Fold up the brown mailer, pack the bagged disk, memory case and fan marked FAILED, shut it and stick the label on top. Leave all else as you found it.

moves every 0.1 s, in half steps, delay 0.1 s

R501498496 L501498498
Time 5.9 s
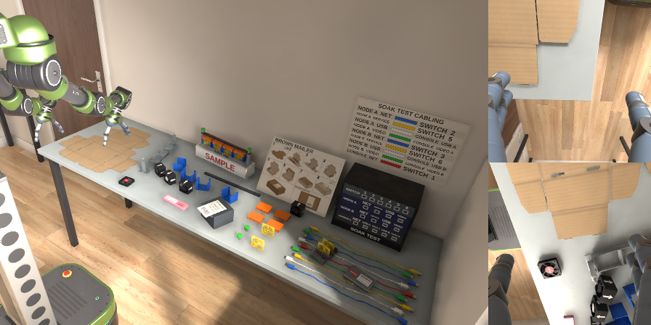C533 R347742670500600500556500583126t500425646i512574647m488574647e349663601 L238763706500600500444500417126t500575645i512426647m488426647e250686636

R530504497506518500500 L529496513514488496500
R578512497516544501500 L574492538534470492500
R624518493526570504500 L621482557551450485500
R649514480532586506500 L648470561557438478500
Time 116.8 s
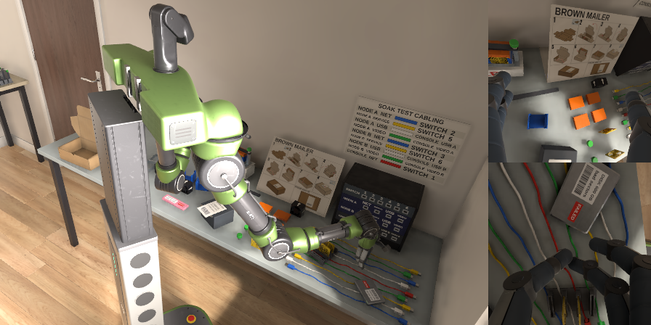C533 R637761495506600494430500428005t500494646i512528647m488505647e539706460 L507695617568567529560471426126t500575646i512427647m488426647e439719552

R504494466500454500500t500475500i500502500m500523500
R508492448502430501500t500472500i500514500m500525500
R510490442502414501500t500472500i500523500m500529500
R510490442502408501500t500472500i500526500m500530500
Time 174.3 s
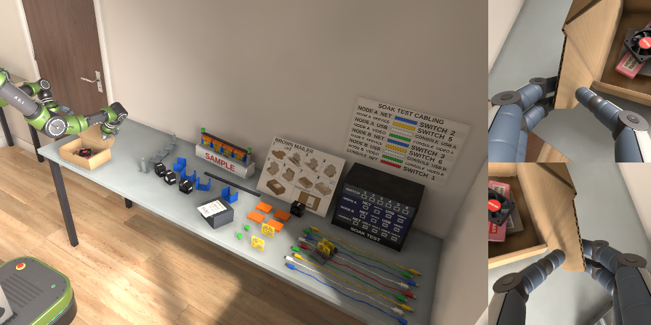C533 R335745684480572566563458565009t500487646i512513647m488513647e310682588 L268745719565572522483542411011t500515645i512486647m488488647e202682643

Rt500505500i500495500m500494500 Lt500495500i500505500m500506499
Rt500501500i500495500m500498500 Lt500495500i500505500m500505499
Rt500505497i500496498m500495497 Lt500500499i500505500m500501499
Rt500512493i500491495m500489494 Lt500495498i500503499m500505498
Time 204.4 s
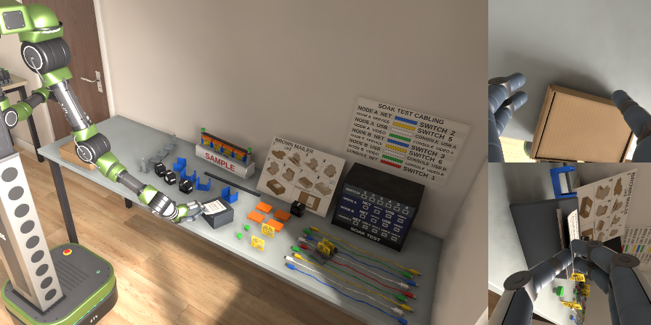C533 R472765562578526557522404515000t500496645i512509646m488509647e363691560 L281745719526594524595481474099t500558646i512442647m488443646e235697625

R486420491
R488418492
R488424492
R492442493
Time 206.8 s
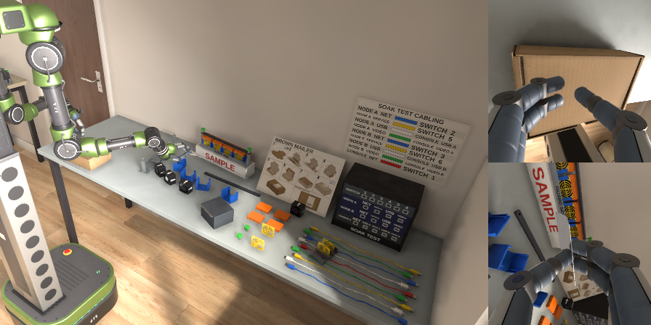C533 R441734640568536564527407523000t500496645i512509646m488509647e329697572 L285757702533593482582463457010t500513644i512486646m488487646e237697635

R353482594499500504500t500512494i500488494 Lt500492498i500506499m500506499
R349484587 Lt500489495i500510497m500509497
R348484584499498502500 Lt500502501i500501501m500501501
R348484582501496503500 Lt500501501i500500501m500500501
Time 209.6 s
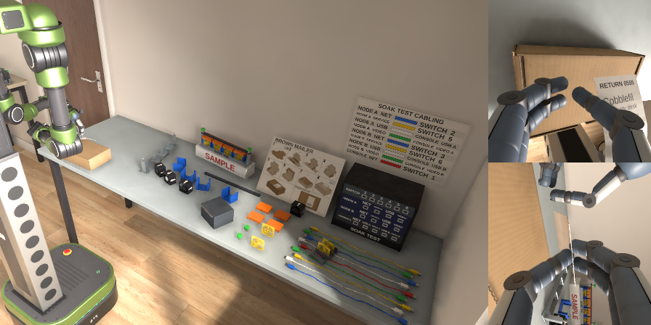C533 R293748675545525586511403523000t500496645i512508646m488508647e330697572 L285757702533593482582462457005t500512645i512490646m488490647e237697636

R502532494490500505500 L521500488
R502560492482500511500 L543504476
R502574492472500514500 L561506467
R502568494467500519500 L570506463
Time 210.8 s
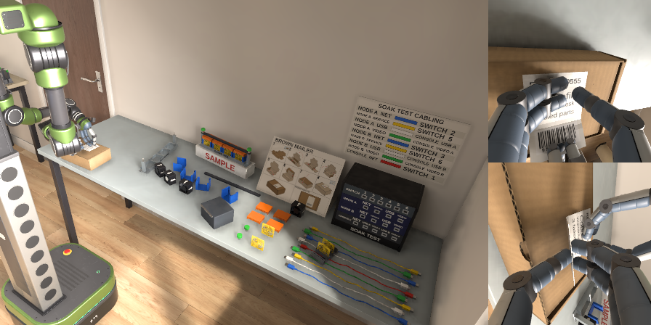C533 R293763674537558573526418552000t500495645i512510646m488509647e328697576 L304765692533593482582462457004t500512645i512491646m488491646e238697633

R503490503t500496500i500504500m500504500 L501516498
R503490503t500484500i500512500m500512500 L501514496i500496502m500496502
R502490501t500473499i500519500m500518500 Li500494503
R502490501t500473498i500514500m500514500 Li500493504m500493503
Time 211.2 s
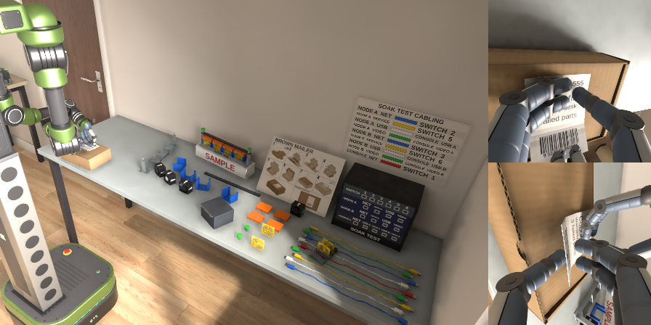C533 R293762675536562570528421555014t500485645i512517646m488516647e328697576 L304766693533593483582462457001t500512645i512494644m488494644e238697634

R501490498t500479498 Li500491504
R498490493498500499500t500487498i500502500 Li500490505m500491504
R497492491 Li500488505m500490504
R497492491t500493500 Li500487506m500489505
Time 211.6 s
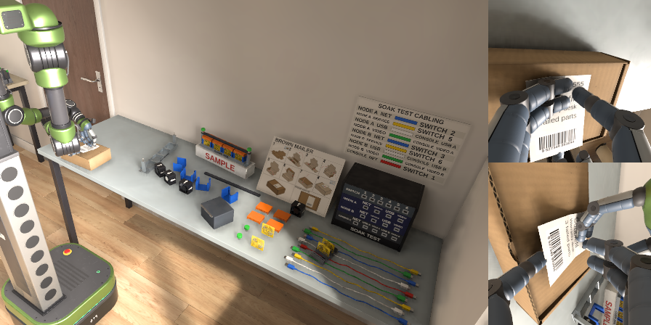C533 R294761676536561571528421554045t500465644i512528646m488528647e327697577 L304766693533593483582462457000t500512645i512495644m488494644e238697634

R497492491t500496501 Li500486506m500488505
R499492496t500499502 Li500485506m500487505
Rt500503502 Li500485506m500487505
R499496497t500508501 Li500484506m500486505
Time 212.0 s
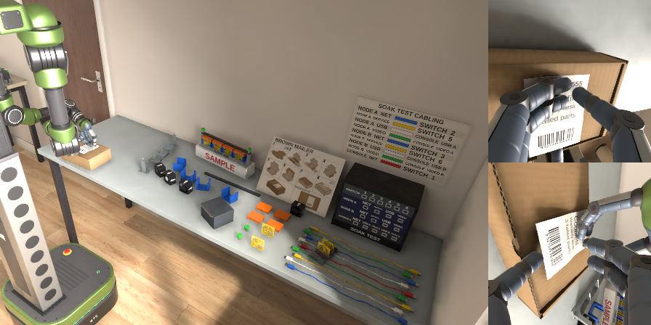C533 R293760674536562570528421555049t500461645i512528646m488528647e328697576 L304766692534593483582462457001t500512645i512494645m488493645e238697634

R496496492t500509501 Li500483506
R493494487t500507500 Li500482506m500485505
R490492480 Li500482507m500485506
R489492476 Li500481507m500484506
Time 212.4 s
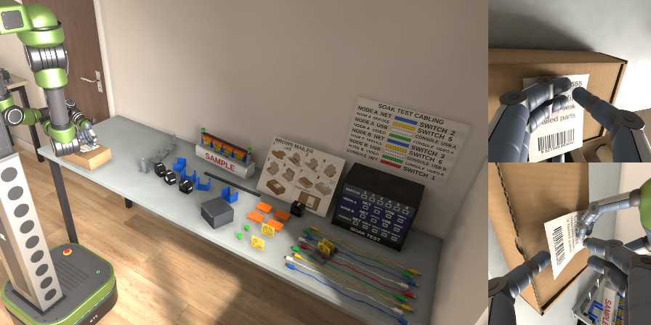C533 R292759673536562570528421555041t500470646i512528646m488528647e328697576 L304766692534593483582462457002t500512645i512493645m488492645e238697634

R492494479 Li500480507m500484506
Lm500483505
Li500479506m500483505
hold
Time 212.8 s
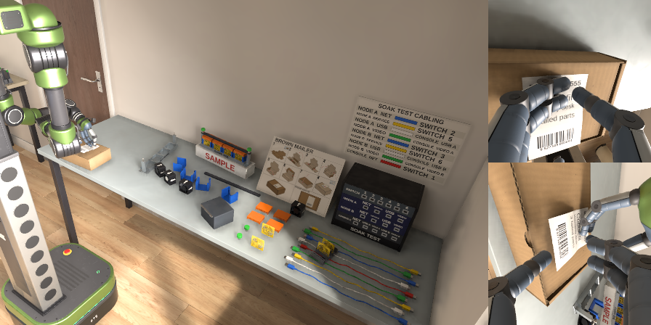C533 R291758670536562570528421555040t500471645i512528646m488528647e329697574 L304765692534592483582462457003t500512645i512492646m488491646e238697634

Li500478506m500482505
hold
Li500477506
Li500477506m500481505
R499502502 Li500476506
R499502504
Li500476506m500481505
Li500475506
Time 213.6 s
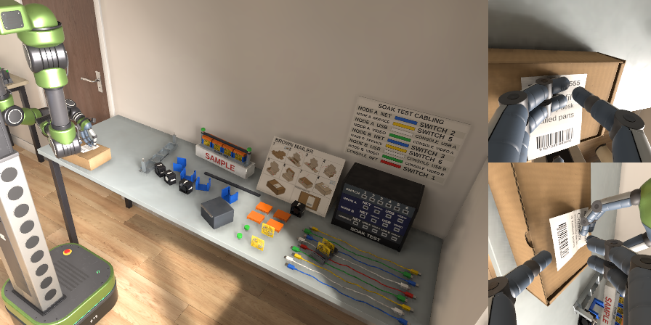C533 R291758670536562570528421555040t500471645i512528646m488528647e329697574 L305765692534592483582462457004t500512645i512491646m488490646e238697634

Lm500481505
hold
Li500474506m500480505
hold
R506494494t500492500i500509500m500509500 L488516498i500474506
R514480477t500491500i500510500m500510500 L471514497i500474506
R523468459t500492500 L456512494i500473506
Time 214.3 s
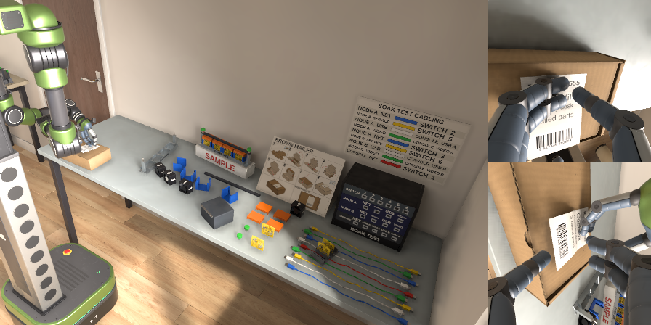C533 R292757669536562570528421555051t500465645i512534647m488533647e330697573 L304765692534592483582462457004t500512645i512491646m488490646e238697633

R529458448 L444510493m500480505
R531456443 L458508487m500481505
R531454443 L486510477
R527458448 L518512470
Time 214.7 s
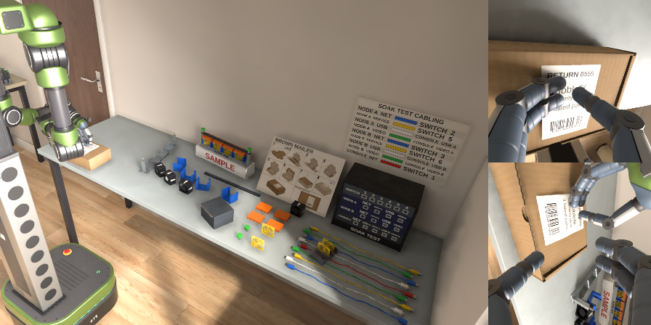C533 R296752662536562570528422555058t500462645i512537646m488537647e334697568 L298764692534592483582462457008t500512645i512487647m488486647e237697631

R525464455 L536514465i500479504m500485504
R519474466 L546518460i500483504m500490503
L552522455i500489503m500495502
R509492490 L543524451i500494503m500498502
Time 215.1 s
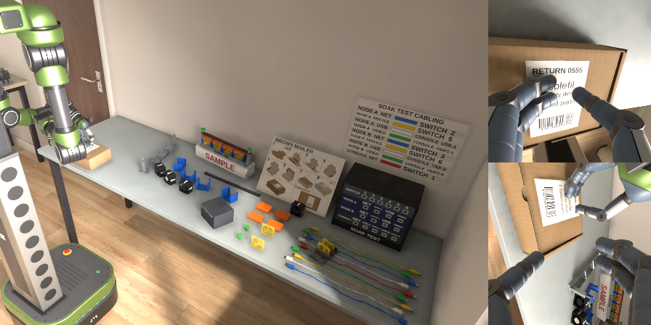C533 R299746656536562570528421555058t500462645i512537646m488537647e340696561 L303763689533593485583464457017t500512645i512476649m488478649e236697629

L519524441496500499500i500497503m500501501
L494522433i500499503m500502501
R502500501 L475520425i500499502m500501500
L463516436i500497502m500501500
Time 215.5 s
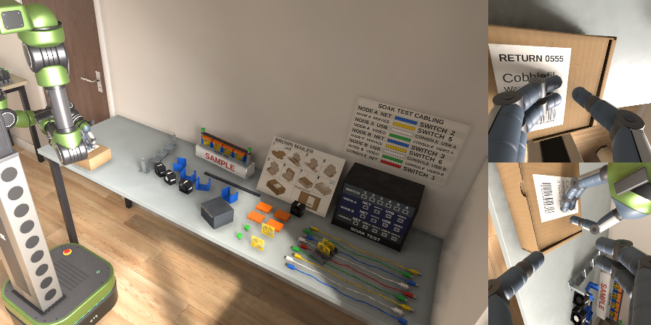C533 R300746655536562570528422555058t500462645i512537646m488537647e341696560 L306764682533593485583464457010t500512645i512485648m488485649e234697625

L453514462i500495502
L447510490m500499501
L445508510i500493503m500499501
L443508520i500492503
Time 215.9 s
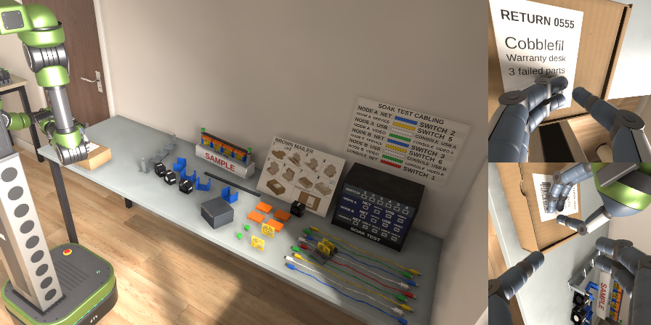C533 R300746655536562570528421555058t500462645i512537646m488537647e341696560 L299765677534593484582462457005t500512645i512490647m488489647e231697618

L444506524
L452502520i500491503m500497501
L467494513i500490503
L482472505t500507500i500482502m500488500
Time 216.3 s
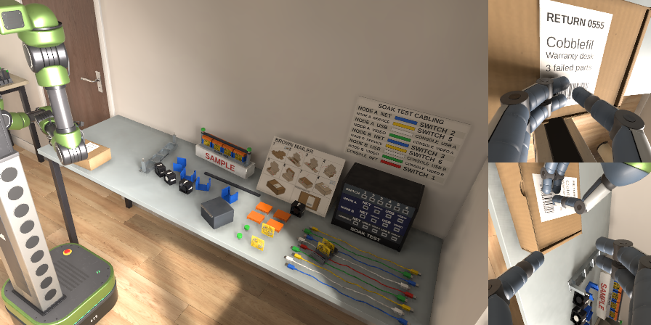C533 R300746655536562570528421555058t500462645i512537646m488537647e341696560 L291765680534593483582462457005t500512645i512490647m488489648e232697618

L491442501t500516500i500472500m500480499
L488416505t500523500i500465497m500478499
L477402514t500521500i500482497m500481499
L462404526i500495499m500489500
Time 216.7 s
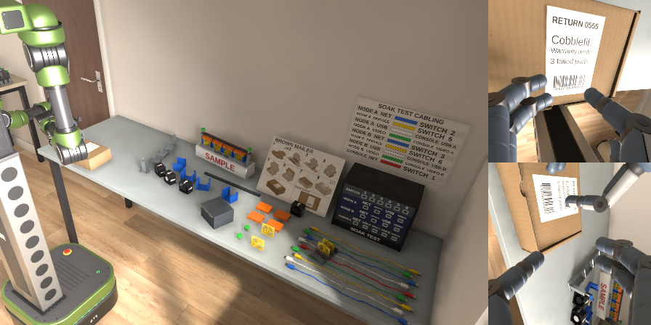C533 R300746655536562570528422555058t500462645i512537646m488537647e341696560 L290757681533593483582463457047t500529646i512461647m488470647e232697617

L449414536i500504500
L444428539
L446440538
L457456529
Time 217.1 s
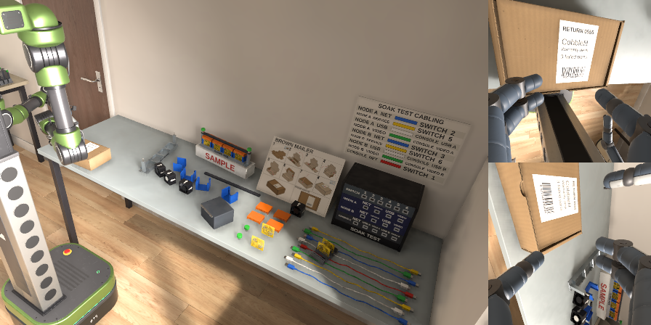C533 R300746655536562570528421555058t500462645i512537646m488537647e341696560 L282743687534593483582462457060t500539645i512462647m488463647e234697619

L473472519
hold
hold
hold
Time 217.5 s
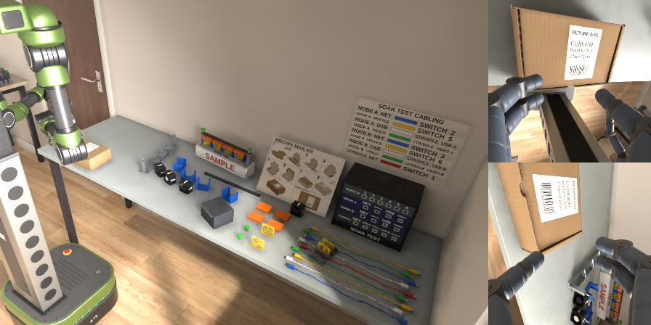C533 R300746655536562570528422555058t500462645i512537646m488537647e341696560 L278739690533593483582462457060t500539645i512462647m488462647e235697621

hold
hold
hold
R499500496
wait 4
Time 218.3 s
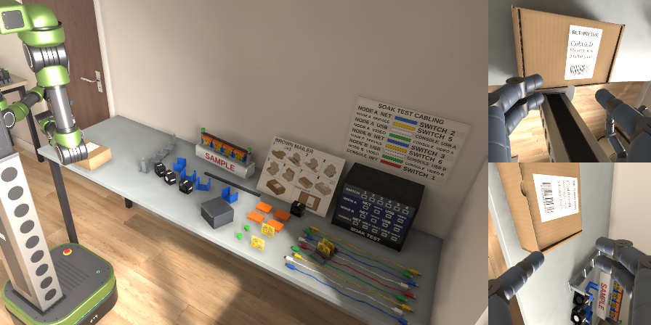C533 R300746655536562570528422555058t500462645i512537646m488537647e341696560 L278739690533593483582463457060t500539645i512462647m488462647e235697621

hold
hold
hold
hold
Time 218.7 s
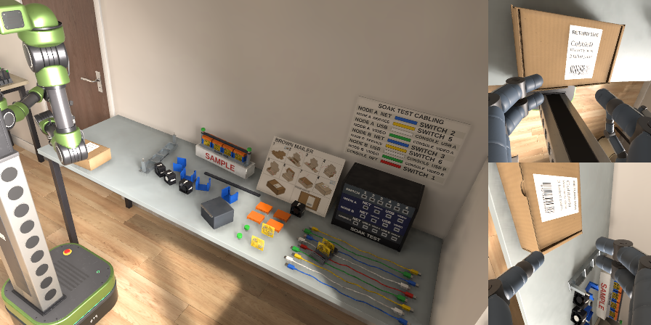C533 R300746655536562570528421555058t500462645i512537646m488537647e341696560 L278739690533593483582463457060t500539645i512462647m488462647e235697621

hold
hold
hold
hold
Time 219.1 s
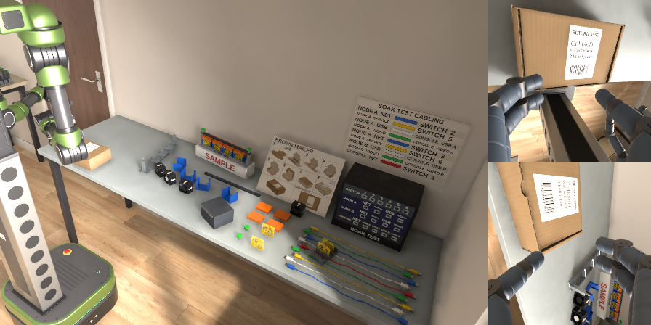C533 R300746655536562570528422555058t500462645i512537646m488537647e341696560 L278739690533593483582463457060t500539645i512462647m488462647e235697621

done
